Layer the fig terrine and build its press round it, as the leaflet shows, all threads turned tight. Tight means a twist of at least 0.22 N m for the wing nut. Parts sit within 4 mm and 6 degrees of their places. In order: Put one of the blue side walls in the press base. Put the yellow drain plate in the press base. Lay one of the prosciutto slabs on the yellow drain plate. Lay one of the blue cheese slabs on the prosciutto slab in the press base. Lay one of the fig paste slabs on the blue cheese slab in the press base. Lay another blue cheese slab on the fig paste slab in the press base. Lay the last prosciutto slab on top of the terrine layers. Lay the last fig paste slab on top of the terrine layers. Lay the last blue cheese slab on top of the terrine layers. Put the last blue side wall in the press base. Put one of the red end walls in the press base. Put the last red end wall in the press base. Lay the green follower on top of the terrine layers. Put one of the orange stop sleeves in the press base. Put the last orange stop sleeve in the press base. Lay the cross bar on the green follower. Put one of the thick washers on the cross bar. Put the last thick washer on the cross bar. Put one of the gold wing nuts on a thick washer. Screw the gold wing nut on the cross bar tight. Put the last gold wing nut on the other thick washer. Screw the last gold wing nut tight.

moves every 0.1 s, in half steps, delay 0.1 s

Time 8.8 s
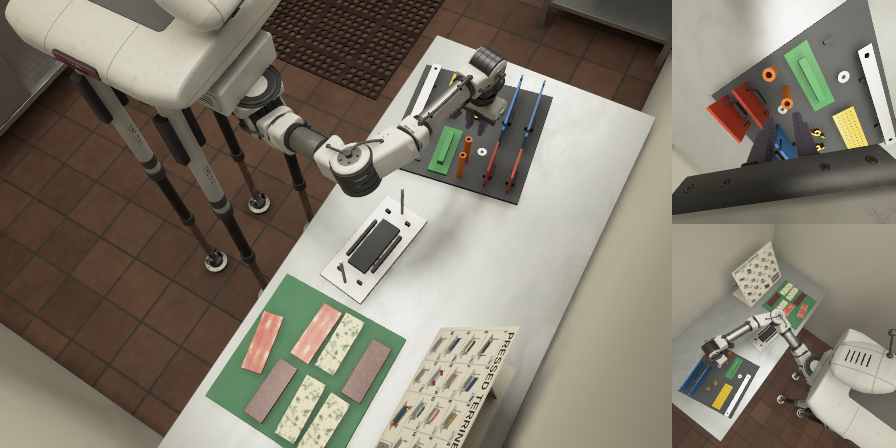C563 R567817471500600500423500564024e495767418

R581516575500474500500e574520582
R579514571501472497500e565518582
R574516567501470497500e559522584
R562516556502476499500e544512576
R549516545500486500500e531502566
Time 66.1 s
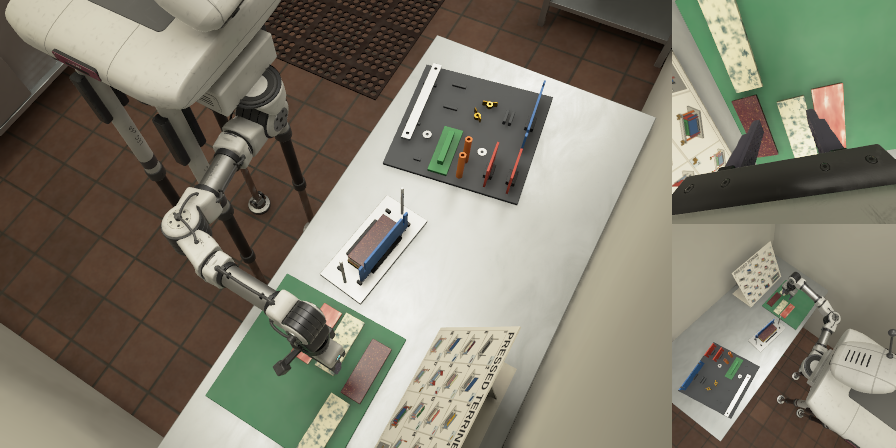C563 R465833325505600493419508558059e400787393

R493520396499498506500e586498473
R494520403499498506500e596496476
R496518418
R498518436499500503500
R500514453
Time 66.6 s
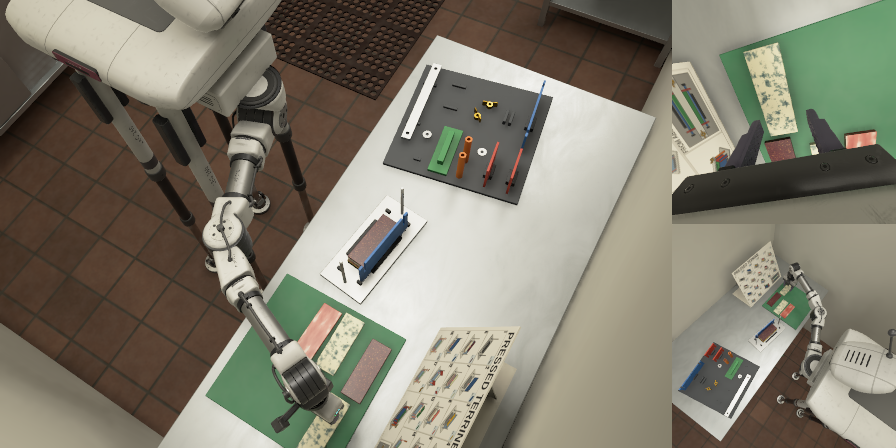C563 R463838304502600494418505556059e419788388

R501512471
R503506486
hold
hold
R500500500
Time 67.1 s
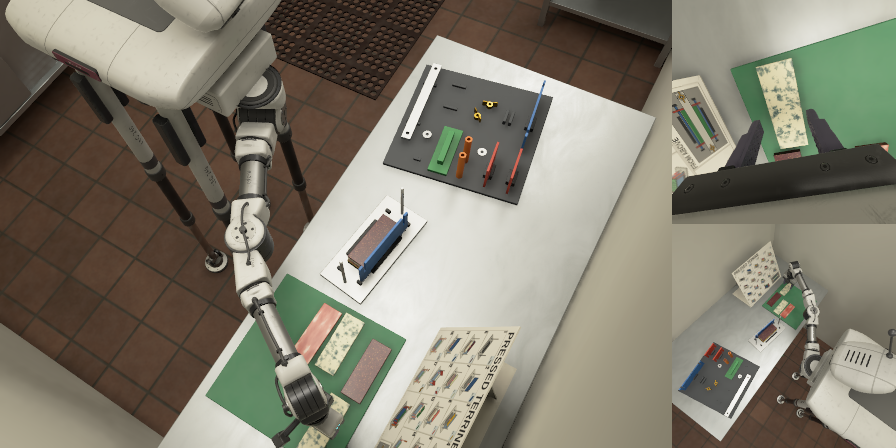C563 R463840299501600494418504557059e431789387

hold
R500502500
R500510500
R500520500
R499530498
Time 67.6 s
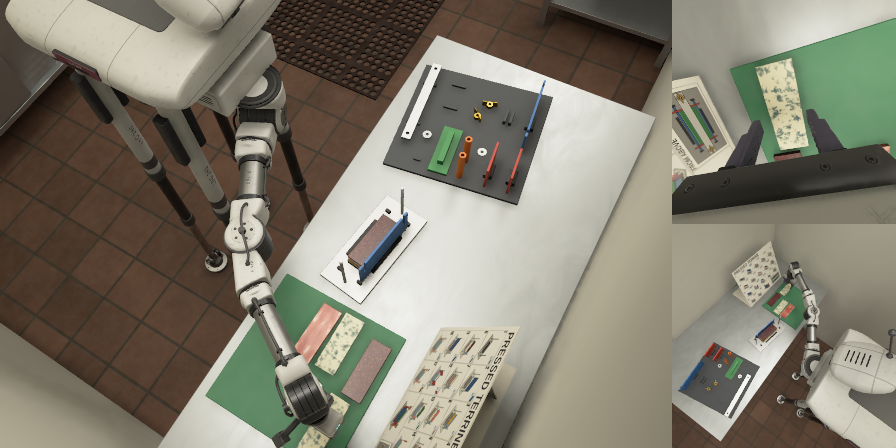C563 R463841299501600493418504557059e430789387

R499536498
R500536500
R500532500
R500520500
hold
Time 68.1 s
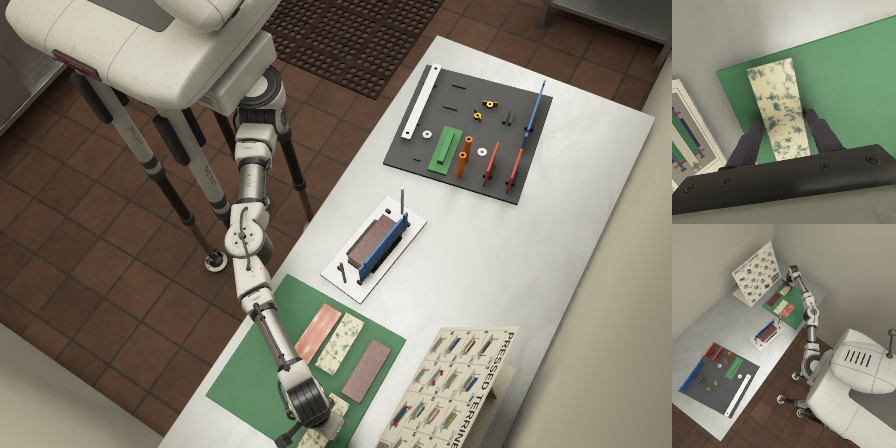C563 R462850299501600494418504557059e430794387

hold
R500500500500500500491
hold
hold
hold
hold
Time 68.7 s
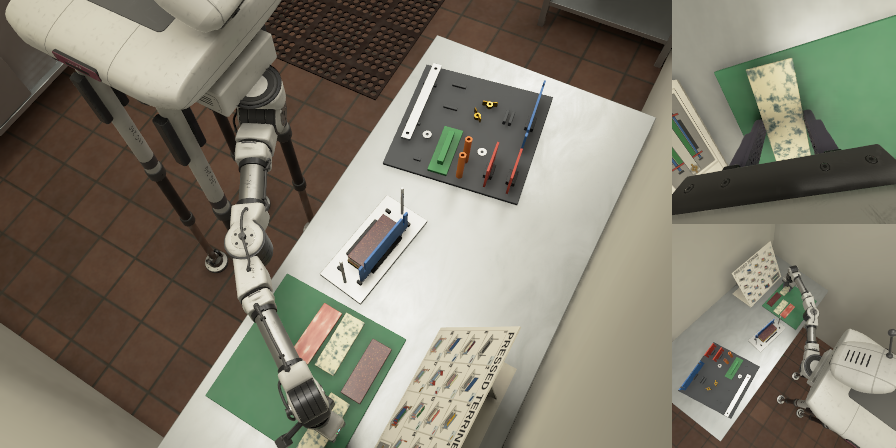C563 R462850298501600493418504557051e430794387

hold
R500486500
R503470505
R511448526e463468504
R518438552e435466505
R526442576501502502500e425472511
R534452590e434478510
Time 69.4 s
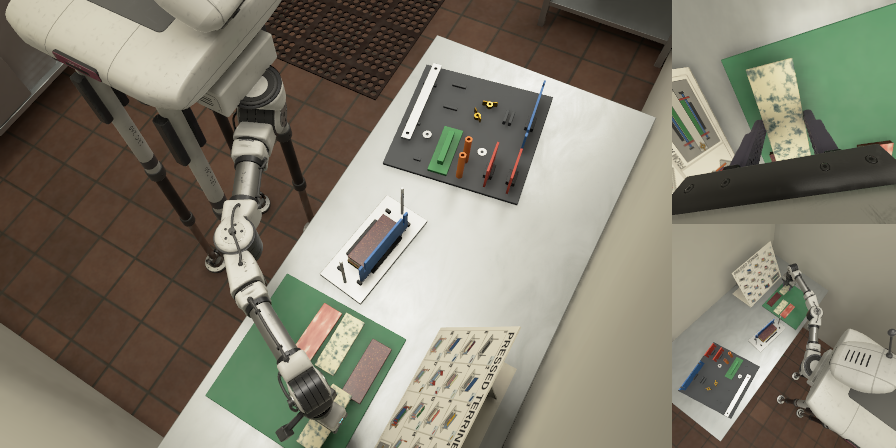C563 R465841304501600493418504557051e423789387

R540460595503504501500e445480513
R539464598e455484511
R539468598e466486509
R541468597501502502500e473484510
R541468597501504502500e482480509
